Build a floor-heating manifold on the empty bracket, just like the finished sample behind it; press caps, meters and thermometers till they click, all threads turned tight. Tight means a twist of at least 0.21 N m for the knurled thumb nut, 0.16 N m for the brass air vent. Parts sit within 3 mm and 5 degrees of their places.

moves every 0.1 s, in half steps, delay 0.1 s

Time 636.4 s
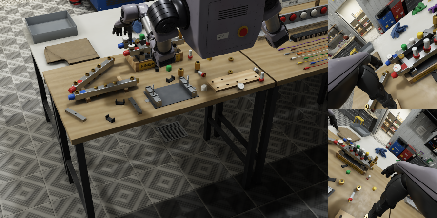C537 R569740761500600500459500591096t515488623i526605624m505606625r484606622l460602603e639740713 L455768762500600500541500409096t515512623i526395624m505394625r484394622l460398603e504743674

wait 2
Rr501490501l500498501
Rr504458494l505476507
Rr505437467l511447495
Rr503451447l512441467
Rr501479455l507464454
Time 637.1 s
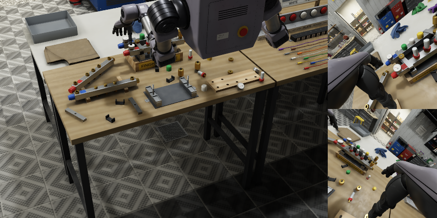C537 R569740761500600500459500591096t515488623i526605624m505606625r488560612l467573609e639740713 L455768762500600500541500409096t515512623i526395624m505394625r484394622l460398603e504743674

Rl501491467
Rr500500493l499502486
Rl500501494
Rt500504501i500497501m500496500 L497496497
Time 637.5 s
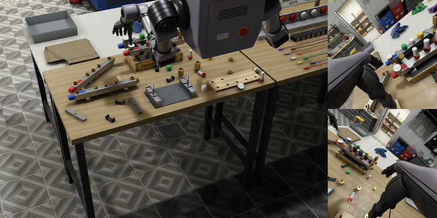C537 R569740761500600500459500591096t515488623i526605624m505606625r489540567l473538563e639740713 L455768762500600500541500409096t515512623i526395624m505394625r484394622l460398603e504743674

Rt500507501i499493501m500493500 L494492492500502500500
Rt500509501i499490501m500490500 L487480479500506500500
Rt500510500i499490500m500490500 L478468465500512500500
Rt500510500i499491500m500489500 L467454454500516500500
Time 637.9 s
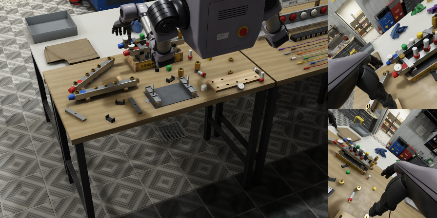C537 R569740761500600500459500591089t515495624i525597626m505599625r489540566l473538560e639740713 L454766760500600500540500408096t515512623i526395624m505394625r484394622l460398603e503743673

Rt500511500i499490500m500489500 L463446447500518500500
Rt500511500i499490500m500489500 L461444442499518499500
Rt500511500i499490500m500490500 L463442441499518499500
Rt500511500i499490500m500490500 L460440441499518499500
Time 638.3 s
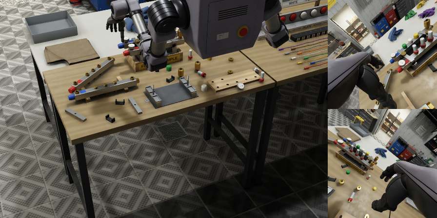C537 R569740761500600500459500591065t515506624i524586626m505587625r489540566l473538560e639740713 L447757751500600501530501405096t515512623i526395624m505394625r484394622l460398603e493746668

Rt500510500i499490500m500489500 L461442442500518500500
Rt500510500i499489500m500489500 L460442441500518500500
Rt500509500i499493500m500489500 L458442440499520499500
Rt500508500i499493500m500495500 L458442440499520499500
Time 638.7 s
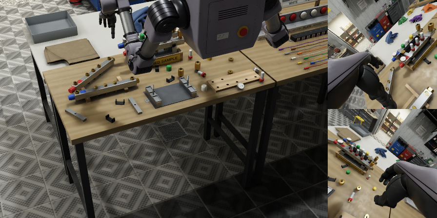C537 R569740761500600500459500591035t515521624i523572626m505571625r489540566l473538560e639740713 L439744737499600501515501401096t515512623i526395624m505394625r484394622l460398603e476745661

Rt500503500m500497500 L460442441499518499500
Rt500499500 L460440441500518497500
Rt500506499i500496499m500495499r500501499l500500499 L460440441500518497500
Rt500501500i500500499m500499500r500501500 L460440441500518497500
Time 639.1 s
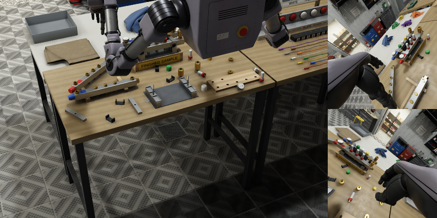C537 R569740761500600500459500591023t515527624i522565626m505565625r489540566l473538560e639740713 L431733726499600500503500400096t515512623i526395624m505394625r484394622l460398603e453738646

Rt500502500 L461444442500518497500
L463444444501516499500
Rl500500501 L464448448501514499500
L473460459500512497500
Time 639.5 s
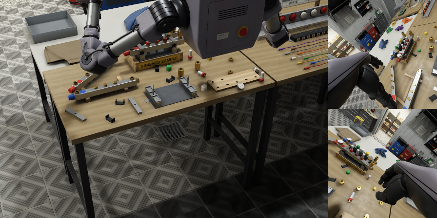C537 R569740761500600500459500591020t515530624i522565625m505564625r489541566l473538559e639740713 L422720713499600500488500401096t515512623i526395624m505394625r484394622l460398603e432719625

L483476478500508497500
L493488490
L496496496
hold
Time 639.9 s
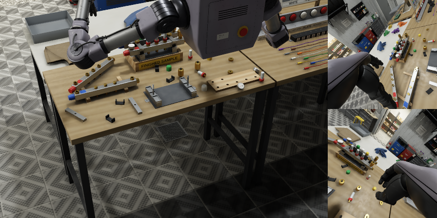C537 R569740761500600500459500591020t515530624i522565625m505564625r489541566l473538560e639740713 L419714707500600500482500402096t515512623i526395624m505394625r484394622l460398603e425706614

hold
hold
B499500502
B497498508
B495496516
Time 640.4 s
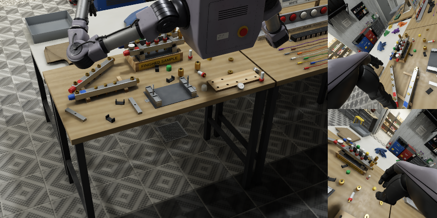C537 R569740761500600500458500591020t515530624i522565625m505564625r489541566l473538560e639740713 L418714706500600500482500402096t515512623i526395624m505394625r484394622l460398603e425705613

B492494524
B490493532
B487491540
B485489548
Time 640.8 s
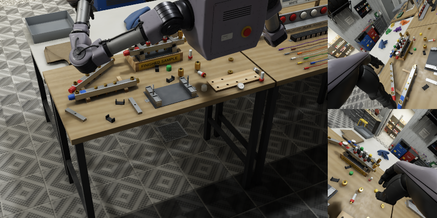C537 R564740759500600500453500588020t515530624i522565625m505564625r489541566l473538560e637740716 L417714695500600500488500401096t515512623i526395624m505394625r484394622l460398603e431705603

B482487554
B481486560
B479485566
B478483571
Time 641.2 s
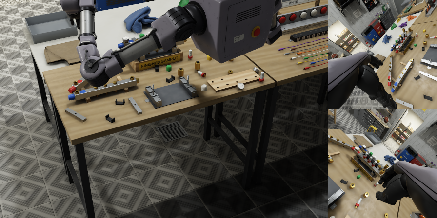C537 R553740755500600500440500580020t515530624i522565625m505564625r489541566l473538560e632740723 L418714669500600500504500400096t515512623i526395624m505394625r484394622l460398603e445705579

B476482575
B475481579
B474480582
B474480583
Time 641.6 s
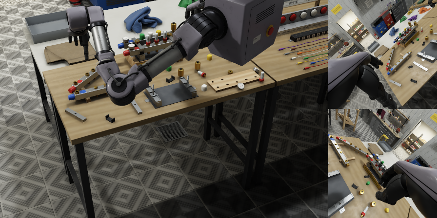C537 R539740745500600500424500565020t515530624i522565625m505564625r489541566l473538560e623740731 L426714631500600500526500403096t515512623i526395624m505394625r484394622l460398603e472705550

B474480585
B474479585
B473479585
B473479585
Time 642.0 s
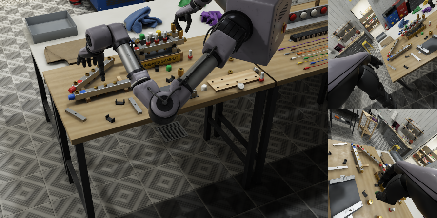C537 R528740733500600500412500547020t515530624i522565625m505564625r489541566l473538560e611740738 L442714598500600501546500411096t515512623i526395624m505394625r484394622l460398603e509705526

B474480583
B475481582
B476482577
B477483573
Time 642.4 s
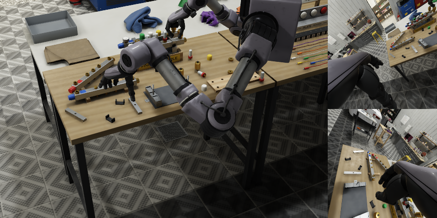C537 R517740714500600500402500521020t515530624i522565625m505564625r489541566l473538560e597740742 L472714561500600501568500427096t515512623i526395624m505394625r484394622l460398603e551705511

B478483568
B480485562
B482487557
B484489551
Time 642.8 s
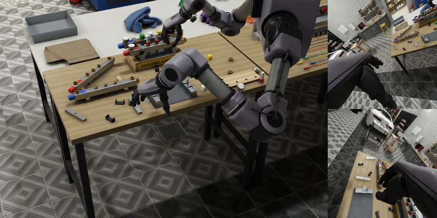C537 R514740701500600500400500503020t515530624i522565625m505564625r489541566l473538560e586740742 L496714542500600501580500440096t515512623i526395624m505394625r484394622l460398603e587705507

B487490542
B489492535
B491494528
B494496519
